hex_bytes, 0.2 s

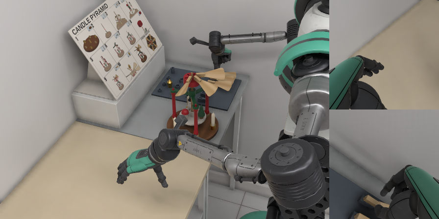R 189 1003 1551, 1 100 0, 39 0 92, 8, tips 15 30 124, 16 64 125, 6 43 74, -10 41 66, -21 39 59. L -102 848 754, 1 100 0, 94 -1 -35, 96, tips 15 12 123, 21 -106 124, 4 -106 125, -13 -107 122, -28 -104 102. Base. Camera 1075, -3 62 78, 100 6 0

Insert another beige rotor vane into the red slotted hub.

8048008128167F1817E9C800800800800800800800800800800800800800800800800800800800800800000800800800800800800800800800800800800800800800800800800
